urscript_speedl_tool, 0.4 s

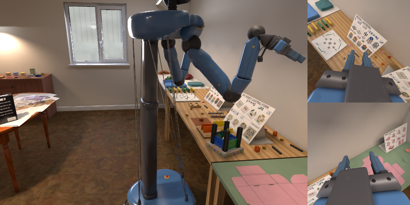R 668 93 943, 83 49 -25, -29 -1 -96, 64. L 445 228 1957, 55 65 53, 70 0 -72, 26. Base. Camera 1523, 0 31 95, 100 -1 0

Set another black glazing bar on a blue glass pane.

speedl(in_tool([0.000, 0.000, 0.000, 0.00, 0.00, 0.00]), a=5) # right
rq_move(81) # right
speedl(in_tool([-0.001, -0.001, 0.000, 0.00, 0.00, 0.00]), a=5) # left
rq_move(185) # left
set_base([0.005, -0.016, 0.132])
